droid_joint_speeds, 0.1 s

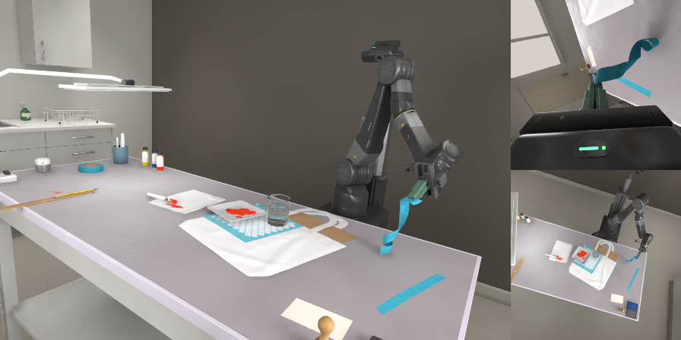R joints -62 26 111 -82 58 48, 451 315 184, 87 -15 -46, -43 20 -88, 2. Torso joints 453. Camera 1458 490 450, -79 -57 -23, -59 80 7

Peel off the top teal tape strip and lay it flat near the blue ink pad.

[0.01, -0.04, -0.04, 0.04, 0.00, -0.10, 1.00, 0.000]
